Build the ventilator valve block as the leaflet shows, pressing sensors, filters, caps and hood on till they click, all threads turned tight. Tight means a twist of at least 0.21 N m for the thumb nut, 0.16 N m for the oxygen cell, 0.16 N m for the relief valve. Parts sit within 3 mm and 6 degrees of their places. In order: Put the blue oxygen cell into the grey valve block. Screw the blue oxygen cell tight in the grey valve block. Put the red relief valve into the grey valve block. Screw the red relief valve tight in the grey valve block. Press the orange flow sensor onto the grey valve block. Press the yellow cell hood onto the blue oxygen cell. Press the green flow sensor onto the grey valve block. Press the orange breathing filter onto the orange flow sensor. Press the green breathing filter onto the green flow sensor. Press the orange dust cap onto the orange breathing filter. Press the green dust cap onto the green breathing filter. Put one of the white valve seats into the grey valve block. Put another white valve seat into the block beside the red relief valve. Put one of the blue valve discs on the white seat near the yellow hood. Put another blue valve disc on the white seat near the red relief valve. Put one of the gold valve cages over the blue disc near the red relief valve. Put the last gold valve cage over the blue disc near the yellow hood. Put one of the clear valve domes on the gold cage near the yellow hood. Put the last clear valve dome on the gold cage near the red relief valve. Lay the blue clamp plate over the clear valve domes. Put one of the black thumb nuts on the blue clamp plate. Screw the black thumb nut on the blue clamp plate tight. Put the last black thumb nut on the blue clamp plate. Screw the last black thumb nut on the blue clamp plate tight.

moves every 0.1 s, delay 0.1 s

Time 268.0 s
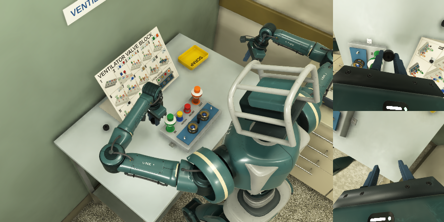C555 R600791523475597497490500599053e674739479 L491790439501600502424499565028e455741372

L550491481502499497500
L550495487500501499500
L545509495498501501500
L537524501496500502500
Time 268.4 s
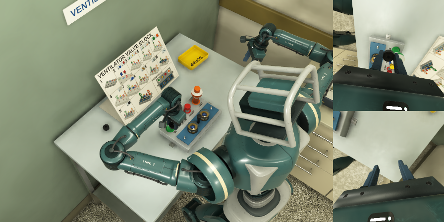C555 R600791523475597497490500599053e674740479 L512787432503600504423500564028e458740379

L524534504497499501500
L512535503499499501500
L504530502
L502523501
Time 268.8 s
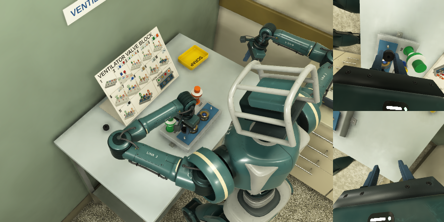C555 R600791523475597497490500599053e674740479 L520800433500600500422500563028e461747387

L501512501
hold
hold
hold
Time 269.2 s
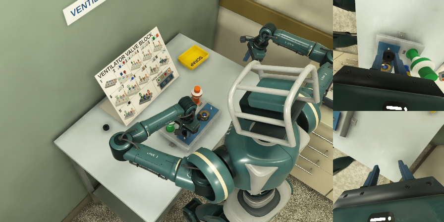C555 R600791523475597497490500599053e674740479 L520805433500600501422500563028e461749387

L499500500
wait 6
L500501500499500500500
L500503499
L500504499499500501500
L500505499
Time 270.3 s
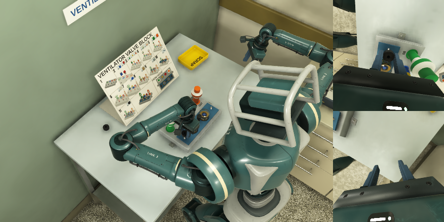C555 R600791523475597497490500599053e674740479 L520806433500600500422500563028e461749387

L500505500499500500500
L500506500
L500505500
L500505500
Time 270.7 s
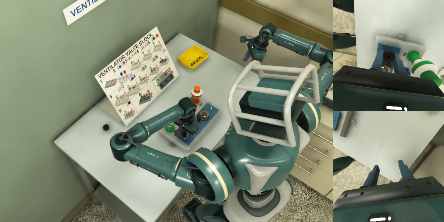C555 R600791523475597497490500599053e674740479 L520808433500600499422501563028e461750388

L500505500
L500505500
L500505500
L500505500
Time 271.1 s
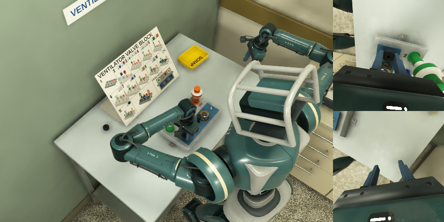C555 R600791523475597497490500599053e674740479 L520810433500600499422501563028e462752388

L500506500
L500505500
L500504500
hold
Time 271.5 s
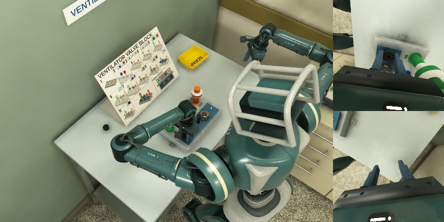C555 R600791523475597497490500599053e674740479 L520812433500600499422501563028e462752388

hold
L500500500
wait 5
L500500500500522500500
L500500500500545500500
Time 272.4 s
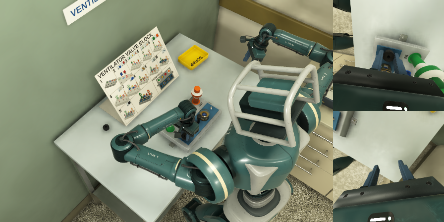C555 R600791523475597497490500599053e674740479 L520812433500600499429501571028e462752388

L500500500500555500500
L500500500500556500500
L500500500500556499500
L500500500500556499500
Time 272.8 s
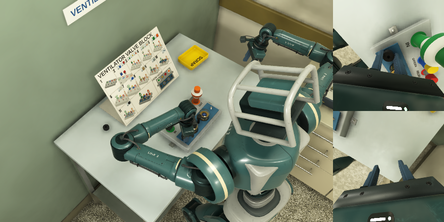C555 R600791523475597497490500599053e674740479 L520812433500600499511501599028e462750388

L500500500500556499500
L500500500500557500500
L500500500500556500500
L500500501500556499500
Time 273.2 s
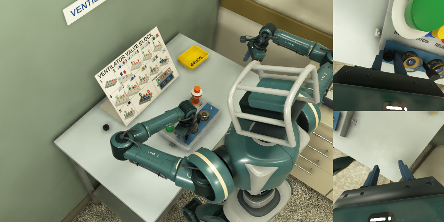C555 R600791523475597497490500599053e674740479 L520812433499600499579501561028e462749388

L500500501500556499500e500492501
L500500501500556500500
L500500501500556500500
L500500501500556499500
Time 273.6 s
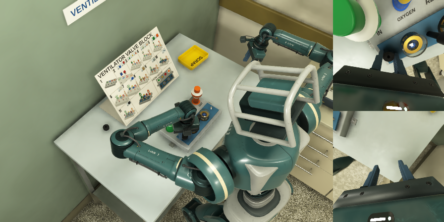C555 R600791523475597497490500599053e674740479 L520812433499600499600501496028e462746389

L501500501500556499500
L501500501500553500510
L501500501500535500508
L501500500499514500500
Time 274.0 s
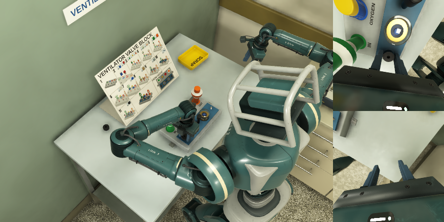C555 R600791523475597497490500599053e674740479 L520812433499600500575500433036e462745389

hold
hold
hold
L500500500500496500500
L500500500500478500500
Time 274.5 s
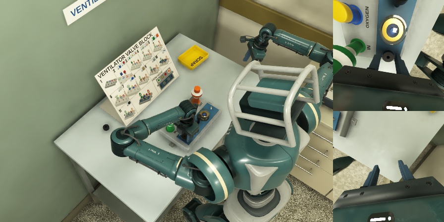C555 R600791523475597497490500599053e674740479 L520812433499600499574500432036e462745389

L500500500500459500500
L500500500500448500500
L500500501500446500500e499500499
L500500501500445500500
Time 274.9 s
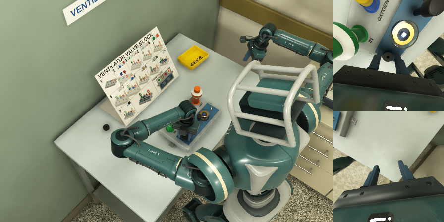C555 R600791523475597497490500599053e674740479 L520812433500600499599500484036e462746389

L500500500500446501500
L500500500500446501500
L500500500500446500500
L500500500501445500500
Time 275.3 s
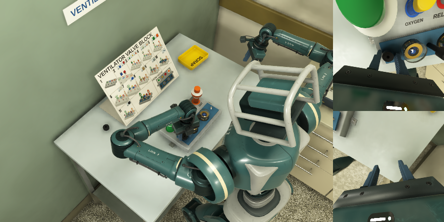C555 R600791523475597497490500599053e674740479 L520812433500600498576501565036e462748389

L500500500501446500500
L500500500500446500500
L500500500499446500500e500502500
L500500500500446501500
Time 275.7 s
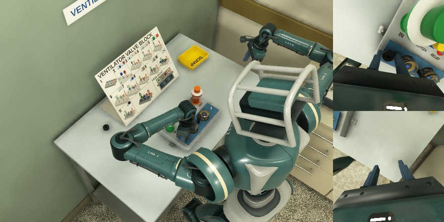C555 R600791523475597497490500599053e674740479 L520812433500600499518501598036e462750388

L501500500500446501500
L501500500500446500500
L500500500500446500500
L499500500500446500500
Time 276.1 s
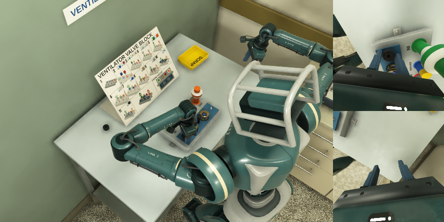C555 R600791523475597497490500599053e674740479 L520812433500600499436501577036e462752388

L500500500500446501500e499502499
L500500500500445501500
L500500500500445501500
L500500500500446500500
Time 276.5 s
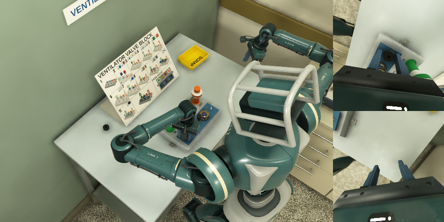C555 R600791523475597497490500599053e674740479 L520812433499600499402500519036e462754388

L500500500500446500500
L500500500500446500500
L500500500500446501500
L500500500500446501500e501504500
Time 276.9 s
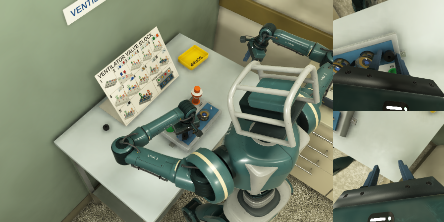C555 R600791523475597497490500599053e674740479 L520812433500600499423499437036e462758387

L500500500500446500500
L500500500500446500500
L500501500500445500500
L500500500500446501500
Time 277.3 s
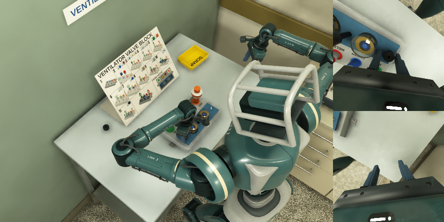C555 R600791523475597497490500599053e674740479 L520812433500600499480499402036e463760386

L500500500500449501500e501504500
L500500500500467500500
hold
L500500500500498500500
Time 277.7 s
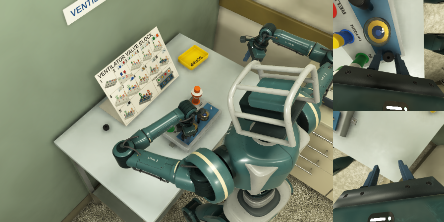C555 R600791523475597497490500599053e674740479 L520812433500600499537499407036e463762386

L500500500500500500486
hold
hold
hold
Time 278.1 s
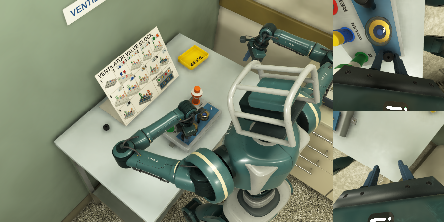C555 R600791523475597497490500599053e674740479 L520812433500600499537499407029e463762386

hold
hold
L500500500500523500500
L500500500500546500500
L500500500500557500500
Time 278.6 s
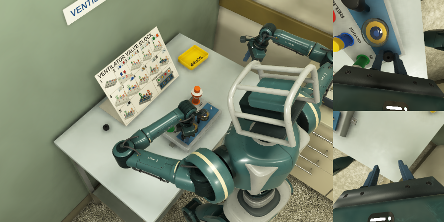C555 R600791523475597497490500599053e674740479 L520812433500600499496499400029e463760386

L500500501500558500500
L500500501500558500500
L500500501500558499500
L500500501500558499500
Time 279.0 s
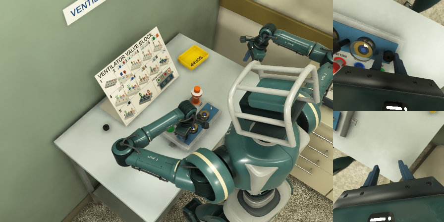C555 R600791523475597497490500599053e674740479 L520812433500600499424499435029e462758387

L500500501500558500500
L501500502500558500500
L501500502500558499500e499491502
L501500502500558499500
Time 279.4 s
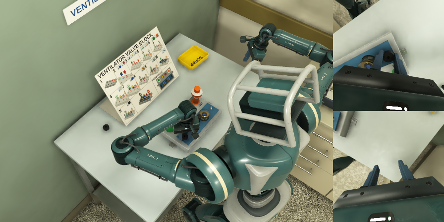C555 R599791523475597497490500599053e674740479 L520812432499600499400499502029e462755387

L501499502500558499500
L501499502500558499500
L502499502500558499500
L502499502500558499500
